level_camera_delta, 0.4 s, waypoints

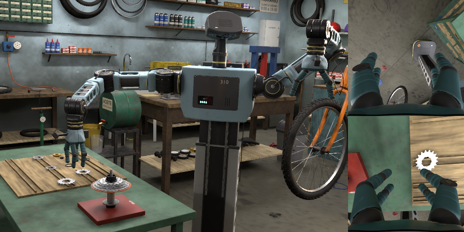R -372 475 1559, 0 100 -1, -52 1 85, 56, tips 19 -36 131, 19 36 131, -19 36 131, -19 -36 131. L 490 151 1424, 0 100 0, -97 0 24, 112, tips 19 66 131, 19 -66 131, -19 -66 131, -19 66 131. Base. Camera 595, 1 17 98, 100 -4 0

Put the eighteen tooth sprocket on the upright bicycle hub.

R452556553500493500502t500499500i500501500m500501500r500499500 L500500500 B500500500
